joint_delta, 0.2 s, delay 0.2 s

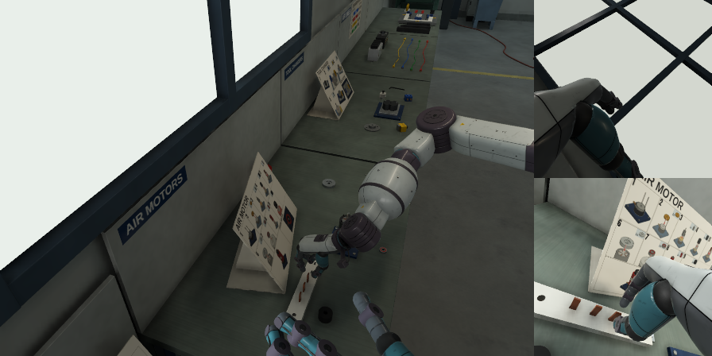R joints 96 35 -106 105 33 -73 99, 729 -65 67, 9 0 -100, 98 -20 9, 8, tips 21 38 153, 23 79 155, 9 54 93. L joints 30 26 37 134 49 -49 70, 570 454 601, 79 -59 17, -50 -77 -39, 119, tips 21 14 152, 30 -130 154, 6 -130 154. Torso joints 532. Base. Camera 525 738 1003, 32 -75 -58, -93 -37 -2

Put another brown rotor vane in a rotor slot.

R490499499494489508499501t500500500i499500500m500500500 B500500500
